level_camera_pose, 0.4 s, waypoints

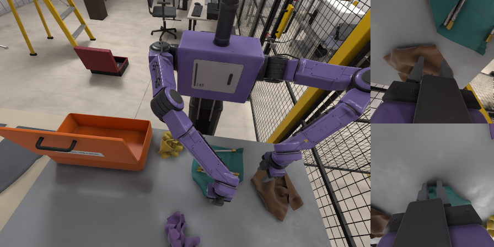R 165 786 203, 0 100 0, -99 0 15, 23. L 381 716 293, 0 100 0, -3 0 100, 43. Base. Camera 1657, 4 78 62, 100 -4 0
R541696301500600500401500515023 L595679323500600500497500600043 B500500500

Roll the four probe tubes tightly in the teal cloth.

R541687305500600500401500513026
